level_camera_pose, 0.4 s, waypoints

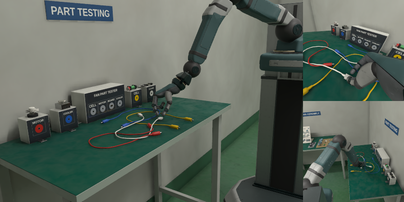R 27 320 1098, -15 87 -48, -95 1 33, 2, tips 16 35 123, 16 60 124, 6 44 73. Base. Camera 1148, -1 24 97, 100 3 0
R507580524485587452405501533002t500500500i500500500m500500500 B500500500

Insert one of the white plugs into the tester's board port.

R506584522485587452405501531014t499492502i499506502m500500501
